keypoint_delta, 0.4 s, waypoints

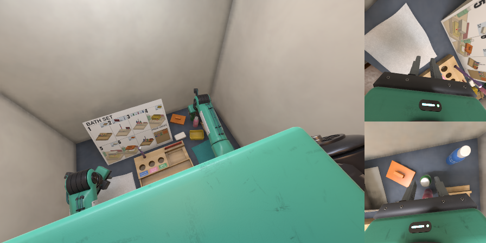R 76 793 592, -15 93 34, 92 1 39, 49. L -355 731 139, -7 98 19, 39 -15 91, 26. Base. Head -21 57. Camera 889, 0 84 54, 100 0 0

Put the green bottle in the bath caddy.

R499500500548500519456499480 L500500500 B500500500
